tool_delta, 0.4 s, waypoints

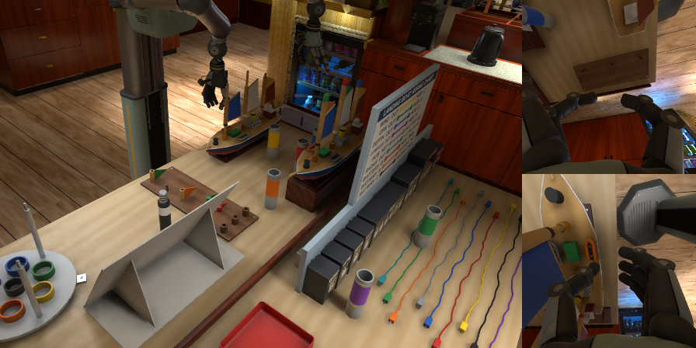R -130 723 1517, 0 100 -1, -79 1 61, 28, tips 0 -23 145, 23 23 146, 0 22 147, -23 22 147. L 247 586 1684, -1 100 -1, -56 0 83, 32, tips 0 26 129, 23 -103 129, 0 -24 131, -23 -103 129. Base. Camera 1726, 4 57 82, 100 -7 0

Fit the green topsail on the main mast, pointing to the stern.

R503500500499500500501t500500500i500500500m500500500r500500500 L502499500500499500499t500500500m500500500r500500500 B497482500
